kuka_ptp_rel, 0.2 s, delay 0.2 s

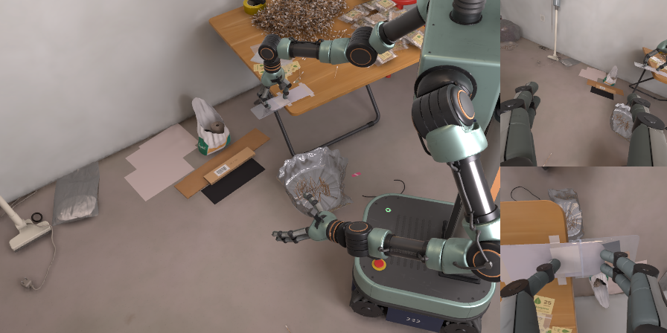R joints 40 6 45 5 -85 -50, 609 -292 564, 0 0 -100, 70 72 0, 59, tips 0 -43 146, 12 32 147, -12 33 147. L joints -40 29 114 92 -13 28, 400 253 637, 84 -39 -38, -34 -92 18, 126, tips 0 75 145, 12 -74 147, -12 -74 147. Torso joints 534. Camera 146 1086 1853, 27 -61 -75, -95 -29 -10

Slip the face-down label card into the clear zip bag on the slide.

R: PTP_REL {A1 0.04, A2 -0.06, A3 0.29, A4 -0.05, A5 -0.34, A6 0.06}
R: GRIP(59.3)
L: PTP_REL {A1 0.03, A2 -0.01, A3 -0.02, A4 -0.06, A5 -0.02, A6 0.06}
